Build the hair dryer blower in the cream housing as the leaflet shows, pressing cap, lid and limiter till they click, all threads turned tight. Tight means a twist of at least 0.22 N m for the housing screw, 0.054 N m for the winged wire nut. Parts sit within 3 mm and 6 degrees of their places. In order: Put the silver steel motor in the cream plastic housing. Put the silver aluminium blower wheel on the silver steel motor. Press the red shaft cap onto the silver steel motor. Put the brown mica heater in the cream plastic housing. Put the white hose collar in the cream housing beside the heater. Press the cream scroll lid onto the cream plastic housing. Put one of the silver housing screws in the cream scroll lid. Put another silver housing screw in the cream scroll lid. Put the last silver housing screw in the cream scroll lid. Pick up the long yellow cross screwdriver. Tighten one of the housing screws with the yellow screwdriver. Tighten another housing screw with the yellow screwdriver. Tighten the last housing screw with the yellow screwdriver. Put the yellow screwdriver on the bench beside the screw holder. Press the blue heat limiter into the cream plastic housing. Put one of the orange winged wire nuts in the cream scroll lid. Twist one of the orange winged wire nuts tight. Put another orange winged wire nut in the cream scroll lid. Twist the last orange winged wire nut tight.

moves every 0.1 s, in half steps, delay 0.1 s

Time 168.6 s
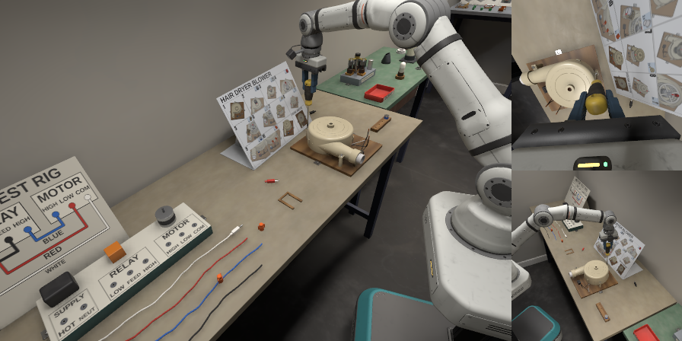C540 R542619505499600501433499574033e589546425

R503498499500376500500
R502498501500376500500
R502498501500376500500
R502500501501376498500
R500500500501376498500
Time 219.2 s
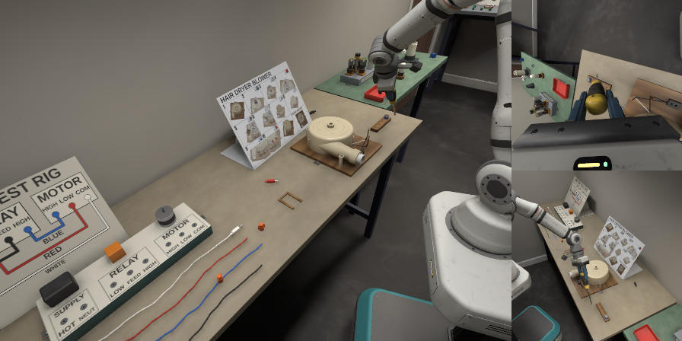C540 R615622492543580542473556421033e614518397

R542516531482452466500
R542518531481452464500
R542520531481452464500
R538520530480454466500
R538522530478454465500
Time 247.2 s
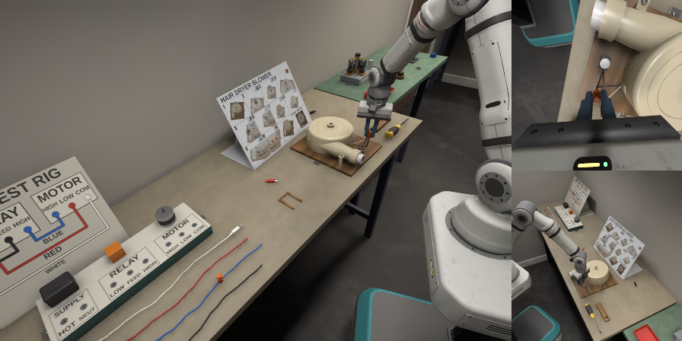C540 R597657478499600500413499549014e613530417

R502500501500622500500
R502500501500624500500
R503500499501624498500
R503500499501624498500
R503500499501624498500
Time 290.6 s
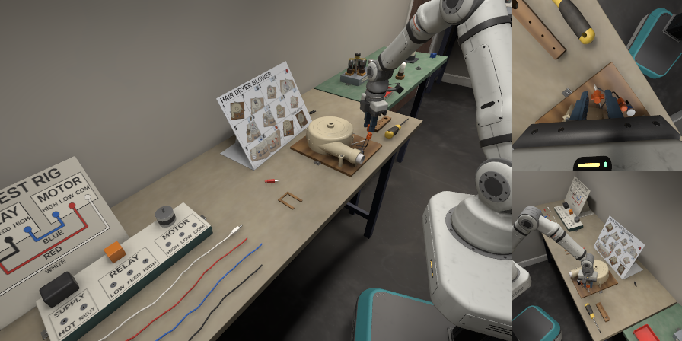C540 R600657491500600500530500405029e614535424

R500498500502376501500
R500500500500376500500
R500500500500386500471
R500500500500426500500
hold
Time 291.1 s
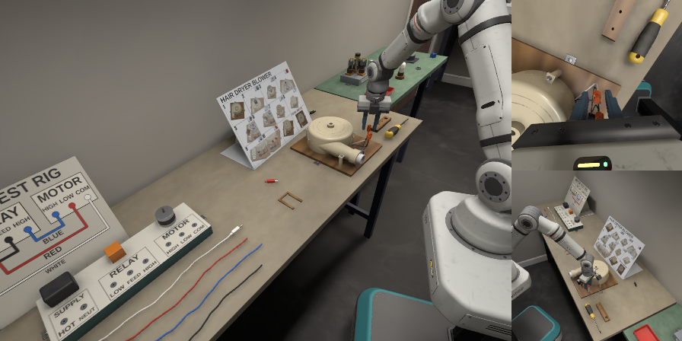C540 R600657491500600501598500482029e614535424

hold
hold
hold
hold
hold
R499500502500548500500
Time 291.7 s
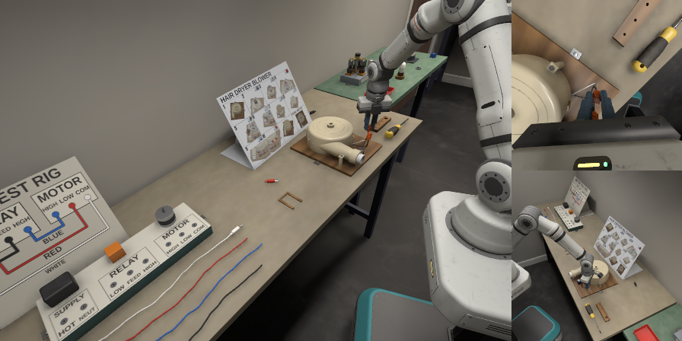C540 R600657491500600501600500494014e614535424

R500500500500598500500
R500500500500622500500
R500500500500622500500
R500500500500622500500
R500500500500624500500
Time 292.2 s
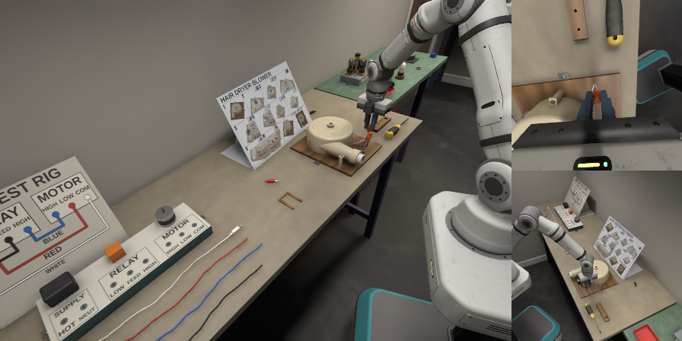C540 R600657491500600500559500419013e614535424

R498500499500624500500
R498500499500622500500
R498500499500622500500
R498500499500624500500
R498500499500624500500
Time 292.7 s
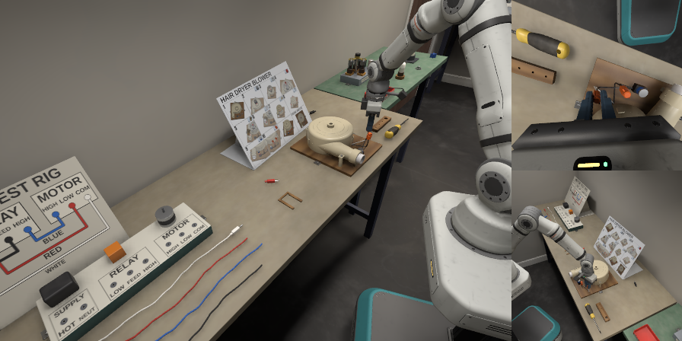C540 R600657490500600500454500411013e614535424

R498500499500622500500
R498500499500622500500
R497500501500624500500
R497500501500624500500
R497500501500622500500
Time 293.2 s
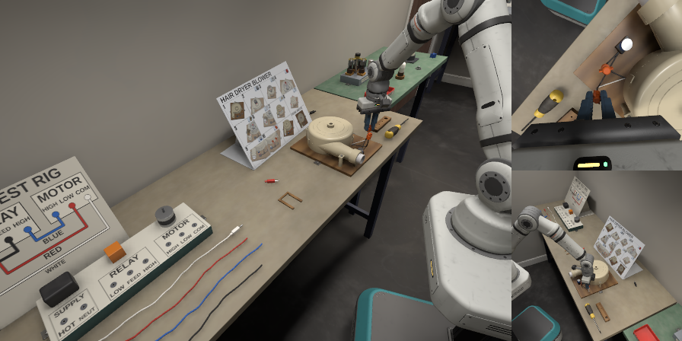C540 R600658490500600500400500502013e614535424

R497500501500622500500
R499500502500624500500
R499500502500624500500
R499500502500622500500
R499500502500622500500
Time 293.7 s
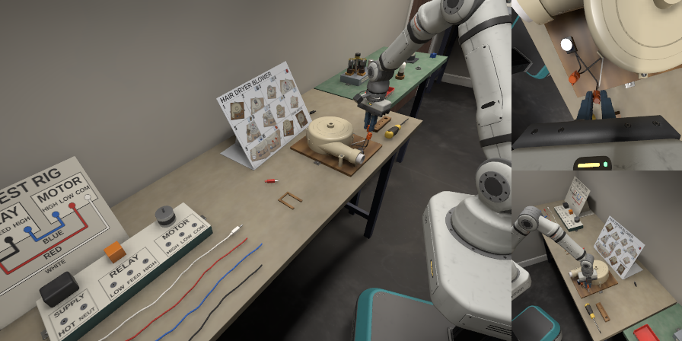C540 R600658490499600500457500590013e614535424

R499500502500624500500
R499500502500624500500
R499500502500622500500
R500500500501622498500
R500500500501616498516
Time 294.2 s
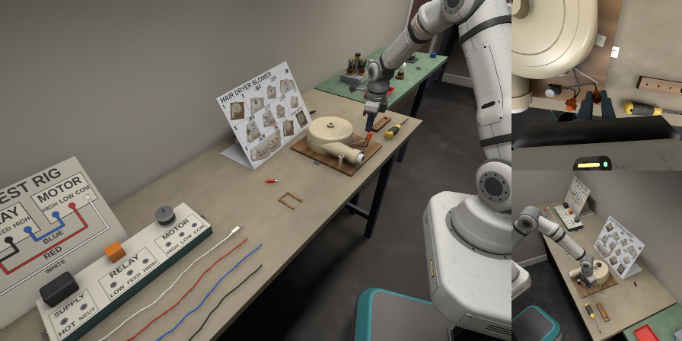C540 R600658491499600501561500579013e614535424

R500500500500574500500
R500500500500528500500
hold
R500500500500500500500
hold
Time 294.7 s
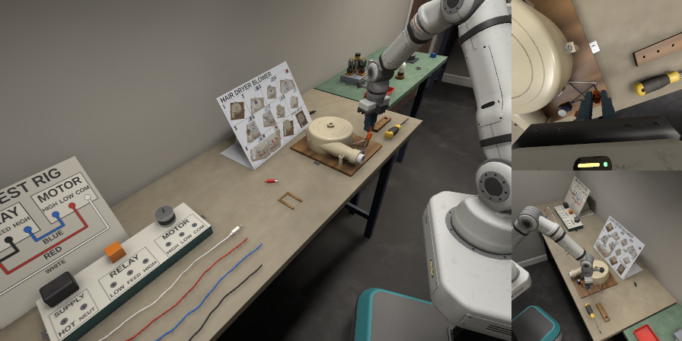C540 R600658491500600501589500546019e614535424

R500500500
hold
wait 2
R500500500500452500500
R498500499500402500500
R498500499500378500500
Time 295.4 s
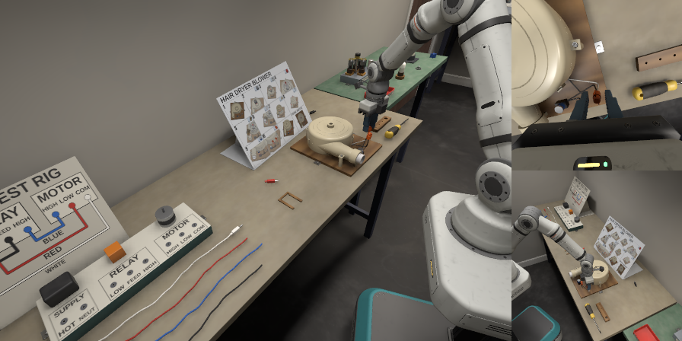C540 R600658491499600501577500564029e614535424

R501500498499376502500
R501500498499378502500
R501498498500378500500
R500498500500376500500
R500500500500376500500
